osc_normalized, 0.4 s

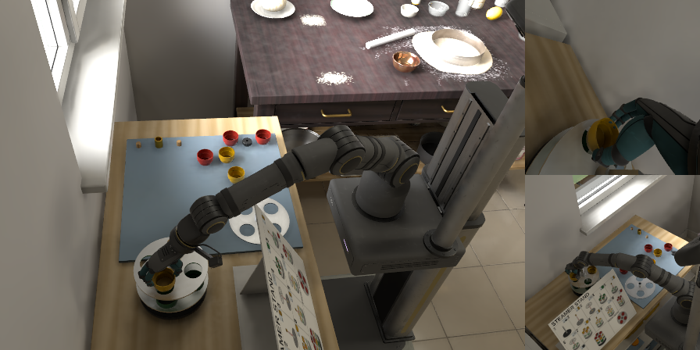R 652 213 145, 3 -11 -99, 96 27 0, 45, tips 13 10 105, 17 68 105, 3 68 106. Base. Camera 588 807 1095, -16 -68 -72, -99 15 8

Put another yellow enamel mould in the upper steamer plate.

[-0.001, -0.002, -0.100, 0.000, 0.000, 0.000, 0.25, 0.000, 0.000, 0.000, 0.000, 0.000, 0.000, 0.000, 0.000, 0.000, 0.000, 0.000, 0.000]
